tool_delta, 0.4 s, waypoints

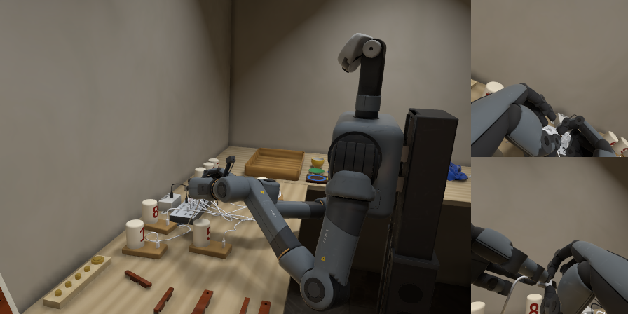R -98 422 1148, -88 46 -9, -42 -70 58, 3, tips 17 32 107, 25 57 109, 6 45 64, -14 43 56. L -99 405 1122, 3 36 93, 100 -4 -2, 23, tips 17 -28 123, 25 -67 124, 6 -67 124, -13 -40 66. Base. Camera 607, 1 26 97, 100 -3 0

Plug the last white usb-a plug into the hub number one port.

R500500500500500500497t502509497i499490493m500500500r500500500 L501500505500500494490t500495501i499506500m500506501r500500501 B500500500
